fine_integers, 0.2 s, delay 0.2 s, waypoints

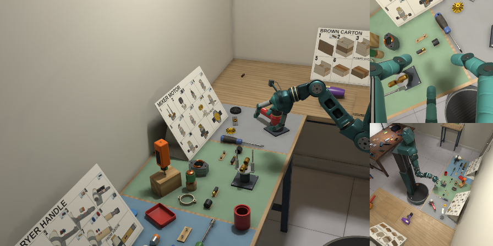R 491 -121 215, 56 -17 -81, -81 -34 -49, 74, tips 0 -45 152, 40 23 153, -39 23 153. Base. Camera 427 1411 1134, 22 -83 -52, -97 -21 -8
49053,-12094,21495,-22575,16697,-8539,7415,0,-4532,15205,3952,2282,15257,-3912,2259,15263,0,0,0

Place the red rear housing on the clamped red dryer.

50660,-1966,21484,-22888,14130,-8351,7380,0,-4549,15207,3955,2348,15261,-3912,2323,15267,-95,0,3
